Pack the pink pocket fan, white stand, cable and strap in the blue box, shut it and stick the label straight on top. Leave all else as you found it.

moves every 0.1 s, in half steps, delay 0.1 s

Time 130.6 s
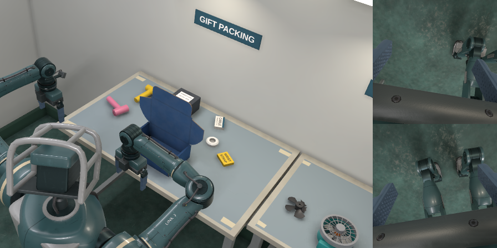C540 R474793511501600500577500436110e530748462 L389778576499600500577500437110e337733523

hold
R500496500 L500496500
R500482500e500482500 L500482500e500482500
R500466500e500464500 L500466500e500464500
R500452500e500454500 L500452500e500454500
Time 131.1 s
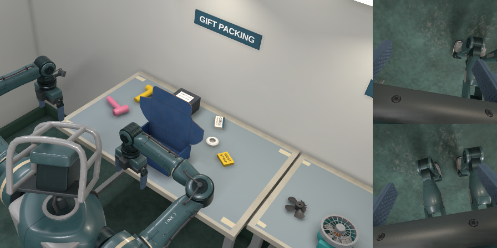C540 R474790511501600500577500436110e530746462 L389775576499600500577500436110e337731523

R500446500e498452499 L500446500e503452500
R500450500e498454499 L500450500e501454498
R500456500e500458500 L500456500e500456500
R500460500e500458500 L500460500e500458500
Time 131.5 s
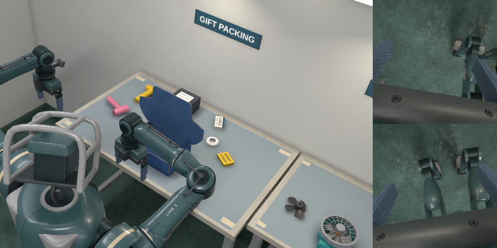C540 R474779511501600500577500436110e530734462 L389763576499600500577500436110e337719523

R500460500e500458500 L500460500e500460500
R500462500e500462500 L500462500e500462500
R500472500e502468501 L500472500e497466500
R500488500e502480501 L500488500e496480502
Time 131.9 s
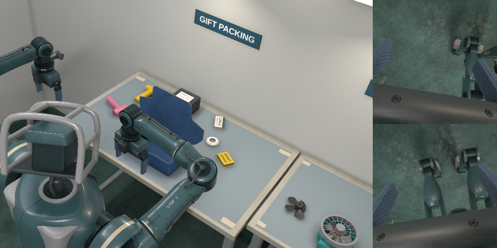C540 R474771511501600500577500436110e530727462 L389756576499600500577500437110e337713523

L500498500
hold
hold
hold
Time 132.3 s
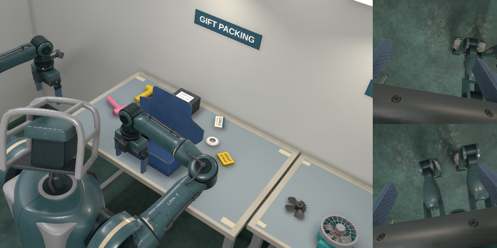C540 R474771511501600500577500436110e530725462 L389755576499600500577500437110e337710523

R500498500
B506502506
B517507518
B530513531
B541518541
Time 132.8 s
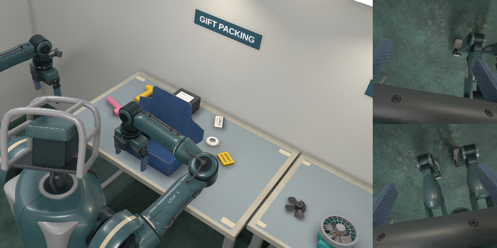C540 R473770516501600501579500439110e531725473 L386755579499600500579501439110e335710525

B550521550
B556524556
B559526560
B559526560
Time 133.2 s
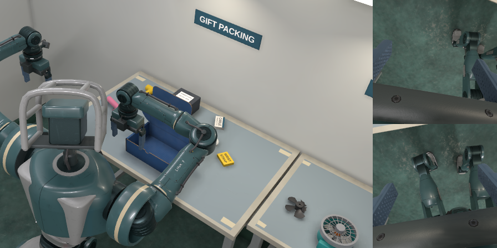C540 R467771546500600500587500451110e530725514 L371755594499600500588501452110e328710534

B555525557
B551523552
B542519544
B533514534
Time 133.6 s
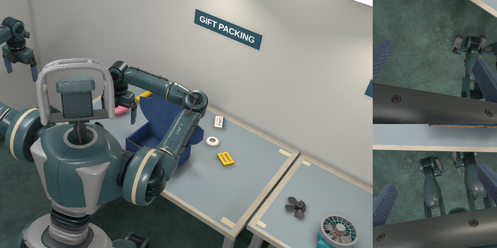C540 R454771576501600500594499466110e522725552 L352755608500600500594500467110e319710541

B522509523
hold
hold
hold
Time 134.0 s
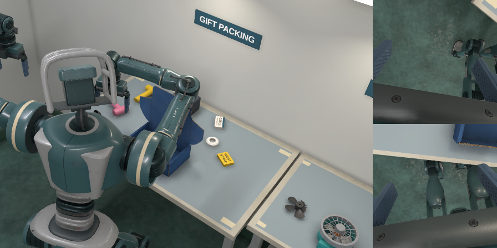C540 R448771585501600500596499472110e519725562 L345756612500600499596500472110e317710542

hold
hold
hold
hold
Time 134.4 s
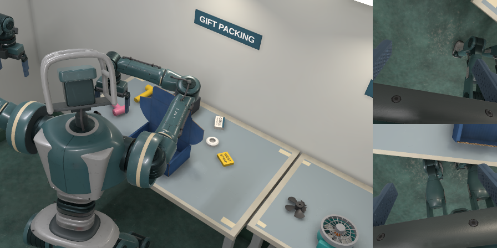C540 R449771584501600500596500471110e519725561 L345755611499600500596500472110e317710542

hold
hold
R516504495500498500464 L504512495501506498460
R538508485502496501500 L507526490502514497460
R566516476504494501500 L513544485502522494460
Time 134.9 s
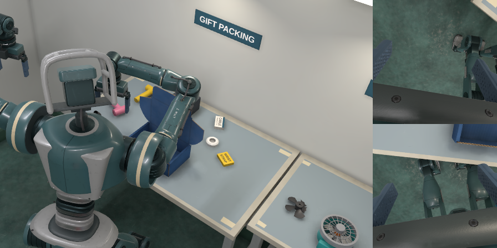C540 R450771584501600500596500472109e521725561 L345756611500600500596500470108e317711542

R588520470504492501500 L518560481504530491460
R601524467504490501500 L526568482504534491462
R602524465504488501500 L529566484506536492500e483542490
R603524466504488501500 L533564489504536491500e489528495
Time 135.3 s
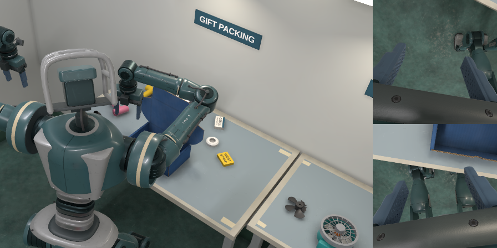C540 R467775578499600504597501477074e538730553 L349768607506600502587496452072e311722540

R602522468504490501500 L535562493504536491500
R602524468504490501500e581526401 L538562498503534492500
R605524470504488501500 L545562503503536492500
R605524470506488499500 L550558509505536494500
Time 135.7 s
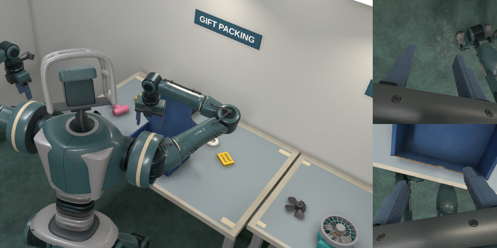C540 R492781570497600508599504487074e561738528 L358783606514599502569492428052e309731542

R604524472504488498500 L553556516505536494500
R603522473503486500500 L558552522505536494500
R605524477504486501500 L562552527503536492500
R605524477506486499500 L566550535504536495500e543652573
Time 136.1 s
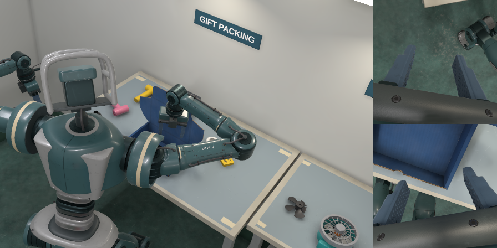C540 R514786564496599511600504497074e569745503 L370795609520598501546492412052e311754554

R606524480506486499500 L573546543504536495500e563624577
R607526486506484499500 L581542549504536495500
R607528488506484499500 L584540551502536497500
R607530496506482499500 L585536554504538498500
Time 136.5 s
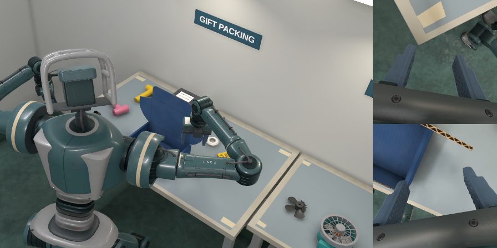C540 R534790560495599514600505507074e570747486 L384803617523597498524492403052e321772567

R604536506506482499500 L583532553504538498500
R596544520507480497500 L577528551504536498500
R587550533507478497500 L577524551504536498500
R571556552507478497500 L574518548505536496500
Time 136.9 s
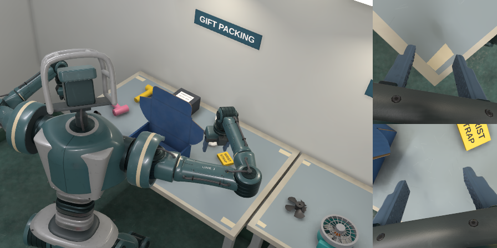C540 R558800562493598518598503522074e569749478 L403811629523597492493494400052e344782583

R556564565507480497500 L571514549505536496500
R540572564505482496500 L565508547504536498500
R529572553504486498500e505512555 L564502544503536500500
R515556533504492498500e501508536 L560496541503536500500
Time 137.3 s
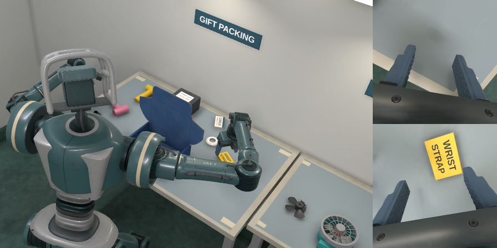C540 R569812572491598520594501534074e570751487 L416814638522597489470496405052e356781590

R505536516e502500518 L558492539506536499500
R499518504e500502507 L554488539506536499500
R499504502 L552486537504536501500
L550490536504538501500
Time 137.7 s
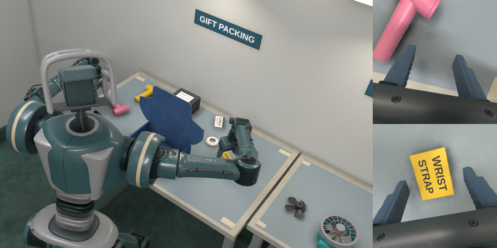C540 R571820577492597521593500538074e570752492 L430812647518597485442498418052e377773599

L550496536506536499500
L545506533503532500500
L536516529503526500500
L522522518503516500500
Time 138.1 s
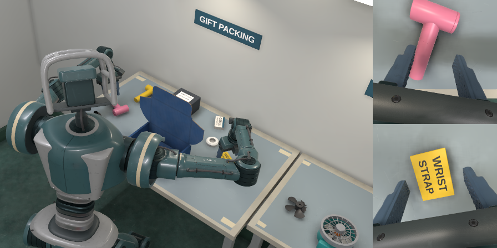C540 R571821577492597521593500538074e570752492 L439812654514598483425499434052e390766601

R500500500500498500500 L509520509
L500512503502500501500
hold
hold
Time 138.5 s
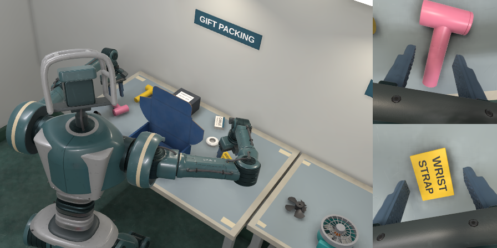C540 R571821577492597521592500538074e570752492 L442815656513598483421500439052e398763600

hold
R496506502500500500496 L500500500
R495512504
R494522505
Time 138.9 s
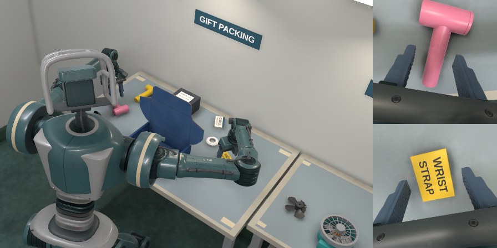C540 R571822577492597521592500538070e570752492 L442815656512598483421500439052e398763600

R496528505
R498524503
R499514502
R500506500
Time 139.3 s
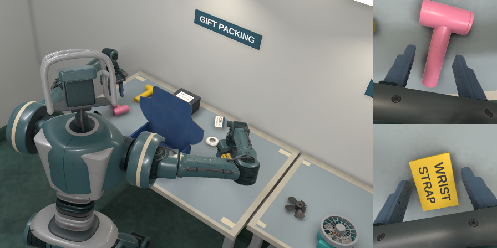C540 R570826578492597521592500538070e570753494 L442815656512598483421500439052e398763600

hold
R500500500
R500500500500500500476
hold
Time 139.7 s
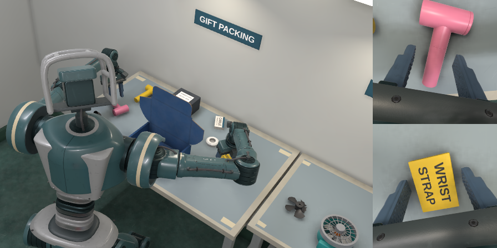C540 R570827578492597521592500538065e570753494 L442815656512598483421500439052e398763600

hold
hold
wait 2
R500498500
R500490500
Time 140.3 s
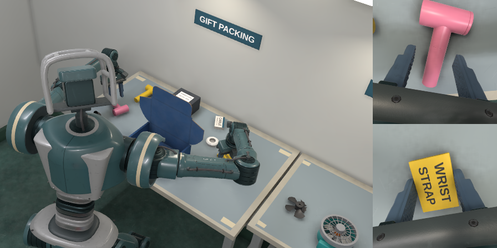C540 R570827578492597521592500538049e570753494 L442815656512598483421500439052e398763600

R500480500
R498464499
R498452496
R489450477496506502500
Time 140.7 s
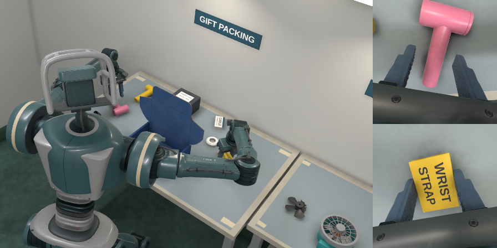C540 R570823578492597521592500538049e570753493 L442815656512598483421500439052e398763600

R478456455492514504500
R469462431491524506500
R458466415491528506500
R447468417488532506500
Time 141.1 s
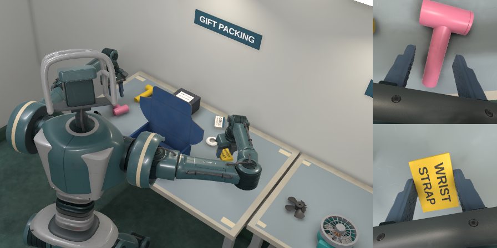C540 R566813569491598518596503529049e570750485 L442815656512598483421500439052e398763600

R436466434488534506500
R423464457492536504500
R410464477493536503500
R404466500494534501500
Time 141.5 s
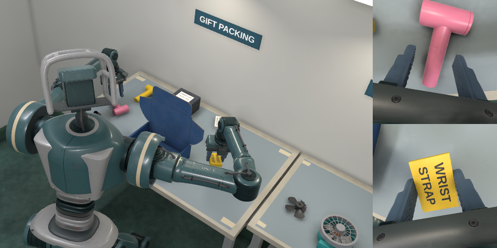C540 R552806555492599514600508504049e568749473 L442815656512598483421500439052e398763600

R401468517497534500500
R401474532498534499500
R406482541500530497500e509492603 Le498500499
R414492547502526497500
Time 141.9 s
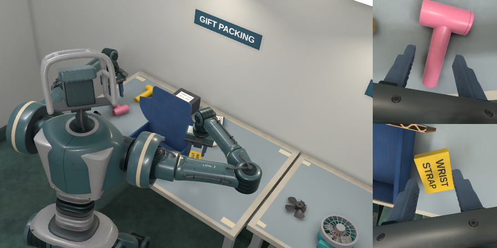C540 R529798559496599513597507477046e570748490 L442815656512598483421500439052e398763600

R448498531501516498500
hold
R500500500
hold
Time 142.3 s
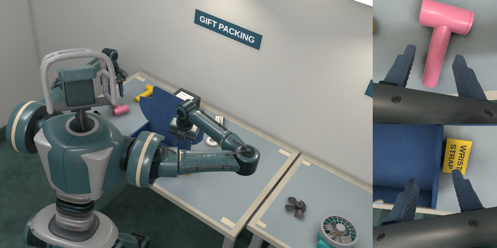C540 R520798564499599514594505468046e570748500 L442815656512598483421500439052e398763600

hold
R506498499500498500540 L497504498500500500496
R512496497502494501540 L493510493
R522494494504488501540 L493522490500502500500
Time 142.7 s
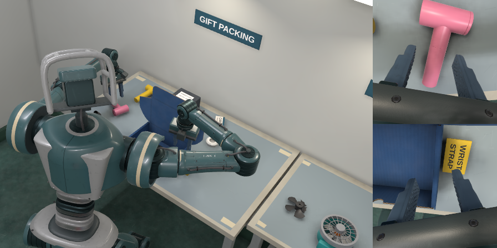C540 R521797564499599514595506469053e570748498 L442816656512598484421500439048e396764600

R527494490506484502537 L493532490
R530494489506482502500 L493536493
R529496491506480502500 L495534496
R526498492506480502500 L500526500
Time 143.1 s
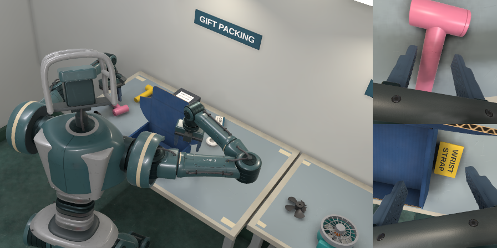C540 R527796562496598518598508480089e570748488 L440822654512598483420500440048e393769599

R524500490506482502500 L501516498500500500472
R523502492506482502500 L500508500
R520504492506482502500 L500500500
R517506493506482502500 L500492500
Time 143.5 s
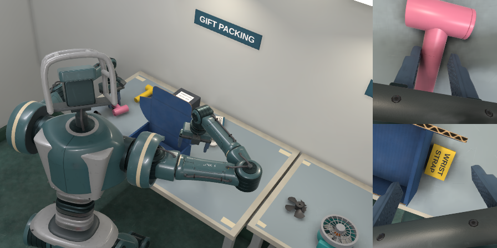C540 R532796560491597521599510495094e569748480 L440825654512598483420500440029e394770599

R513508492506482502500 L500480500
R512510494508482503500 L500460500
R509512494508482503500 L500450497
R506514495506482502500 L494468491501494496500
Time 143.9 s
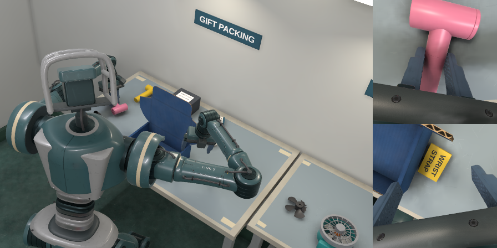C540 R534798559487596524599512507094e568748475 L440821654512598483420500440027e393769599

R505514496507482500500 L490496483501486491500
R504516498509482501500 L487520473501482488500
R504518495509484501500 L491526461501480488500
R501520496506484502500 L497514439500478490500
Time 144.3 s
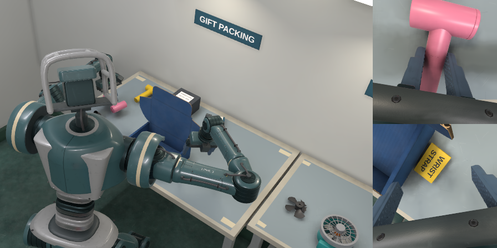C540 R535801558482594527597512521094e567748471 L438819650519597486426505433027e383774599

R501518496506482502500 L506496420501480491500
R501516496509482501500 L515480407501482496500
R501516496509482501500 L521470402500486497500e461524479
R500516497509482501500 L524464402498488499500
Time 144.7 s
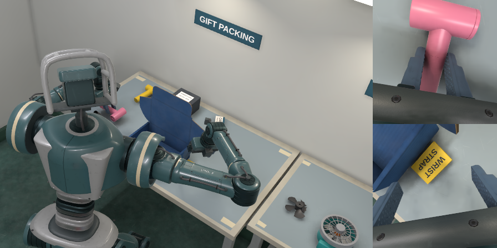C540 R536805557477592530593512536094e566748467 L440818632527596492438510422027e368786592

R501516498509482501500 L524462402497488498500
R502514497509484501500 L527460404498490499500e492502497
R502512497509484501500 L529458405498490499500e497486508
R502512497509482501500 L535460407497490500500e504472518
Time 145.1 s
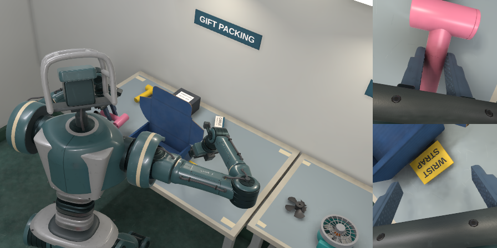C540 R536808556472590533588510547094e565748465 L444811614529596493445511417027e365788590

R502510497508482503500 L540462410497490500500e518464523
R502508497509484501500 L549466415498488503500e538466525
R502508497509484501500 L559470419498488503500e557466527
R504508498509482501500 L569478424495488504500e574468524
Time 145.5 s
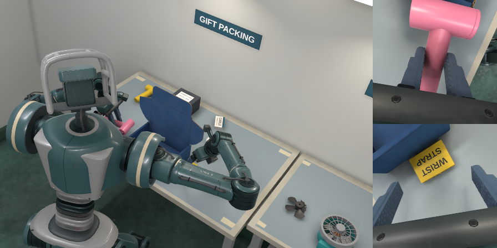C540 R536810556467588534581508558094e564748464 L453803595528596495452510413027e369781594

R504506498509482501500 L577484435495486504500e587476516
R504506498509484501500 L583490444496486505500e596482507
R502508497509484501500 L584494452496486505500e593470505
R500512500509482501500 L586500459496486505500e592466500
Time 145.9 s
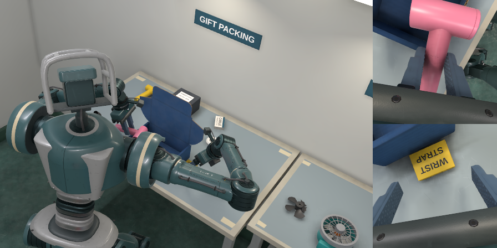C540 R537812555461585535572504570094e564748463 L471799579525597495461505408027e392774598

R499518502509484501500 L587504469496486505500
R494524505507486500500 L586508476496488505500
R490530507506488502500 L583510481496490505500
R489526509 L564508487498492503500
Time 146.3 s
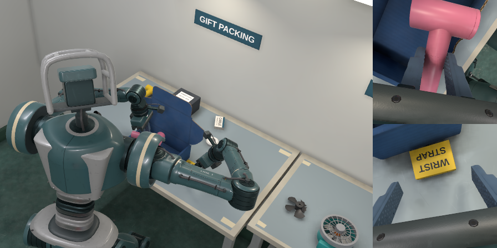C540 R536817556456582535563500578094e565749465 L489801573521598495470501405027e411770594

R493518507 L543506492499494502500
L520502497
L507500500
hold
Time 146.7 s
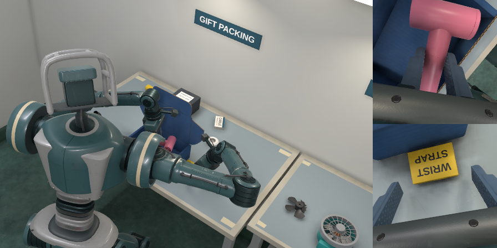C540 R535820557455582535562500579094e566749467 L497802571520598495474500404027e416770592

R500500500
L500502500
L500510500
L500524503
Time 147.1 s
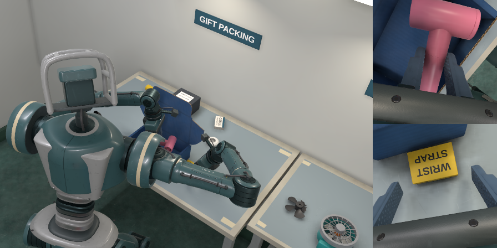C540 R535820557455582535562500579094e566749467 L497803571520598495473500404027e416770592

L502542504500498500500
L504558505
L503564502
R500500500500498500496 L502562501
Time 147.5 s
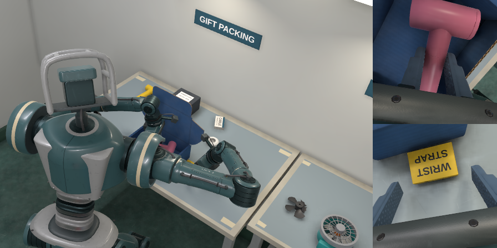C540 R535820557455582535562500579094e566749467 L498812572520598495474500403027e415774591

R495506504 L500552500
R489512509 L500544500
R482522512 L500530500
R477526515 L499516502
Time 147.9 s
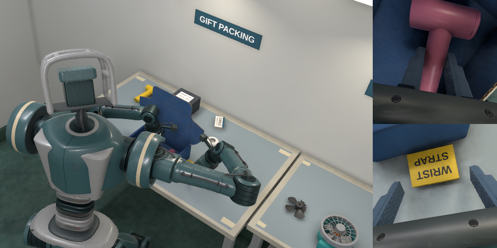C540 R533822559454582535561500579090e567750470 L498824572520598495474500403027e413780589

R481522513 L500506500
R489514509
hold
hold
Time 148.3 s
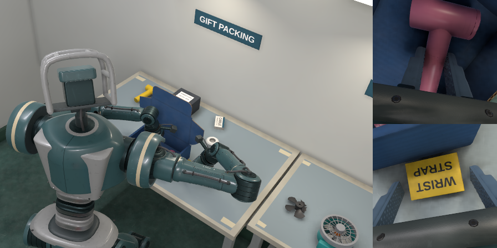C540 R530826560454582535561500579090e568750473 L498824572521598495474501403027e413780589

R500500500
R500500500500502500475 L500504500499500502510
L500504500499500502509
R500500500500500500500
R500500500
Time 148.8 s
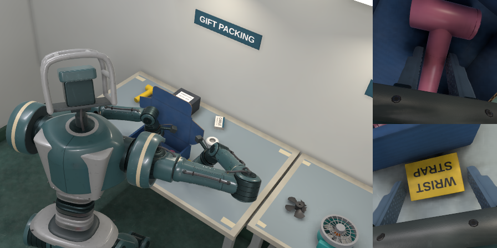C540 R530826560455582535562500579074e568751473 L498824572520598495474500403036e413780589

hold
hold
R501496498 L500494500
R506490495 L498484499
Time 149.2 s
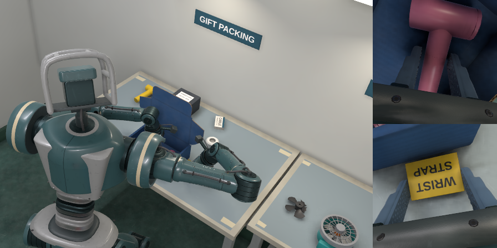C540 R530826560455582535561500579069e568750473 L498824572520598495474500403036e413780589

R513476489 L498466499
R517462483 L500448500
R515446479498502499500 L499432502
R510430480497504500500 L494424501501502498500
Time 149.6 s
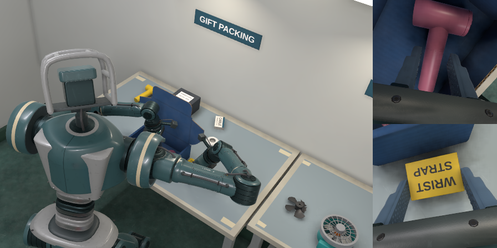C540 R533818557455582535562500578068e566749467 L498814572520598495474500403036e414776591

R501418486493508500500e489498467 L482424504502504494500
R493406493491512499500e492502480 L463424513504506491500
R484400501491516499500e497504493 L444428523506508485500
R478400506490520500500 L433432528508510481500
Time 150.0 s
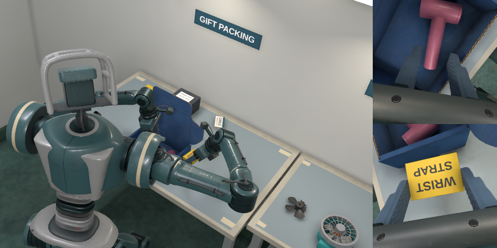C540 R533801555458584535568503574068e564748462 L492799574525597496471504404036e411771594

R468404514490522500500 L430436536507512483500
R452412525490526500500 L435434542505512486500
R439426537493530500500 L441432551503512490500
R430440546494530498500 L447432556501512491500
